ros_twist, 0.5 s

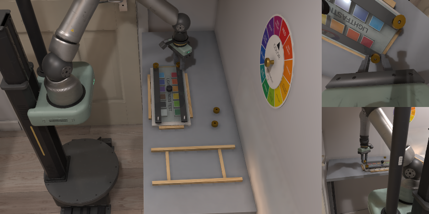R 533 146 48, 0 0 -100, -56 83 0, 34. Base. Camera 406 -1027 1103, 3 66 -75, 100 -4 0

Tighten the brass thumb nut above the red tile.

twist: {linear: {x: -0.001, y: 0.000, z: 0.000}, angular: {x: 0.01, y: 0.01, z: 2.09}}
gripper: {position: 0.034}
cmd_vel: {linear: {x: 0.000, y: 0.000}, angular: {z: 0.000}}
